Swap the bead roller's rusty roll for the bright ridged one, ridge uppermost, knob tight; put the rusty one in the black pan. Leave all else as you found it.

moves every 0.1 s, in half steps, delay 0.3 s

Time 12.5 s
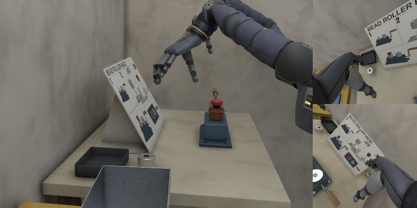C513 R537526614500600500403500477096t515488623i521606624m504606625r487607622l472604602e620504667 L512539517500600500597500523096t515512623i521394624m504394625r487393622l472396602e577520458

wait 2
R501502502497502499500
R503506505495504499500
R506512510494506497500
R507516512491506496500
R509520511487508494500e495546519
R507524508484508493500e489556521
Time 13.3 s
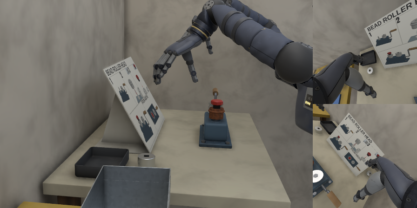C513 R538528615501600497402500480096t515488623i521606624m504606625r487607622l472604602e621507668 L512540517500600500597500523096t515512623i521394624m504394625r487393622l472396602e577520458

R506528503482508492500e485560518
R507532496482508492500e481564516
R505534485482506490500e470568513
R504534475484502489500e460568507
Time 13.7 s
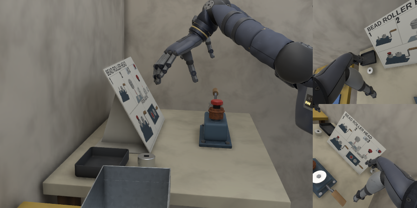C513 R540534616506598483401503486096t515488623i521606624m504606625r487607622l472604602e619518673 L512540517500600500597500523096t515512623i521394624m504394625r487393622l472396602e577520458

R503532461484500489500e447570501
R503528450487498489500e438564493
R503522438489496490500e430558483
R505516430492494491500e422546474 Le500500500
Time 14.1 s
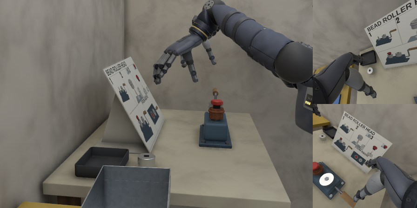C513 R541540611512595472401508487096t515488623i521606624m504606625r487607622l472604602e611533674 L512540517500600500597500523096t515512623i521394624m504394625r487393622l472396602e577520458

R505508423499492494500e418532467 Le500502500
R509500418502490496500e415514462
R513494416506490499500e414502453 Le500500500
R517490418509492504500e418488451
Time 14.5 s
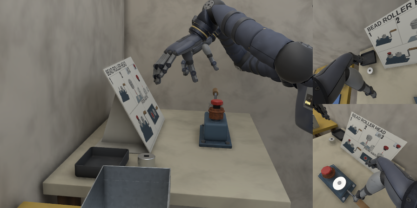C513 R541543596519592467402514483096t515488623i521606624m504606625r487607622l472604602e594543670 L512540517500600500597500523096t515512623i521394624m504394625r487393622l472396602e577520458

R520486423513492506500e425476447 Le500502500
R521484429516492507500e433466446
R522484436518494510500e441456444
R522484443517496513500e452452447
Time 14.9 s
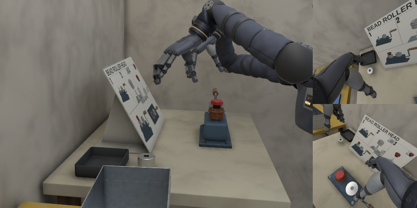C513 R544542579520595475404514477096t515488623i521606624m504606625r487607622l472604602e577541659 L512540517500600500597500523096t515512623i521394624m504394625r487393622l472396602e577520459

R521484453515498514500e463450450
R519484461515500514500e471450455
R517486467515500514500e477454460
R514488473513500513500e486456464
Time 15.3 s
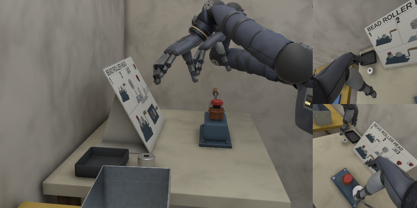C513 R548538567512599488403509476096t515488623i521606624m504606625r487607622l472604602e566530648 L512539517500600500597500523096t515512623i521394624m504394625r487393622l472396602e577520459

R512492481509500511500e492468475
R509494488507502508500e493476481
R505496492505502504500e495484484
R502496496
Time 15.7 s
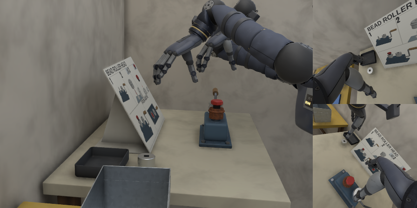C513 R551536561502600498403502477096t515488623i521606624m504606625r487607622l472604602e562521640 L512540517500600500597500523096t515512623i521394624m504394625r487393622l472396602e577520459

hold
R500500500
hold
hold
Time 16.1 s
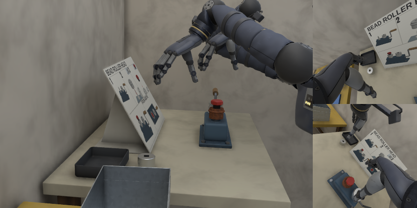C513 R552535560500600500403500477096t515488623i521606624m504606625r487607622l472604602e561519638 L512540517500600500597500523096t515512623i521394624m504394625r487393622l472396602e577520459

B501500495
B503500482
B505500464
R499500505 L499500505 B507500449
B509499438
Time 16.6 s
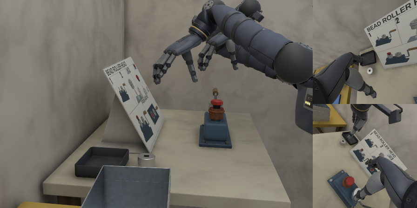C513 R552535563500600500402500481096t515488623i521606624m504606625r487607622l472604602e563519640 L511539521500600500598500520096t515512623i521394624m504394625r487393622l472396602e575520460

R502500503 B510499433
B510499434
B509499440
B507500451
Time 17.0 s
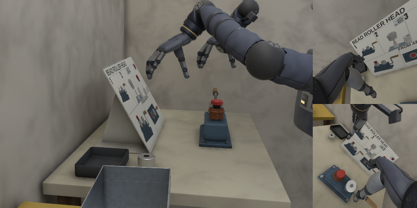C513 R553535580500600500400500497096t515488623i521606624m504606625r487607622l472604602e578519655 L506539545500600500600500504096t515512623i521394624m504394625r487393622l472396602e558520475

B505500466
B502500483
R500500496
R499500494 L500500493
